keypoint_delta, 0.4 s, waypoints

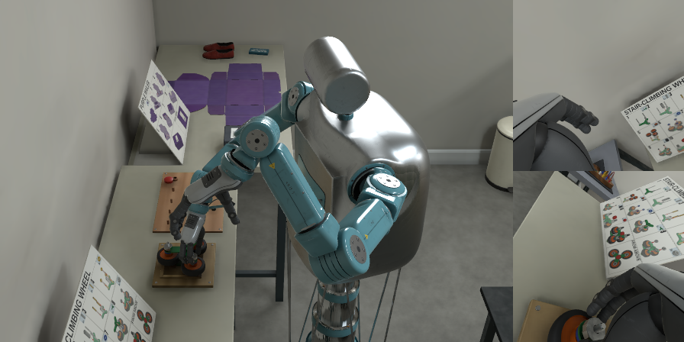R -180 1360 1493, 0 100 2, -46 1 -89, 29, tips 15 25 124, 24 69 125, 7 69 125. L -95 845 1016, 0 100 0, 96 0 29, 96, tips 15 12 123, 21 -106 124, 4 -106 125. Base. Camera 1437, 0 58 82, 100 0 0

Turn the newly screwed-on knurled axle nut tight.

R496499501462500497539500502t500500500i500500500m500500500 L500500500 B500500500
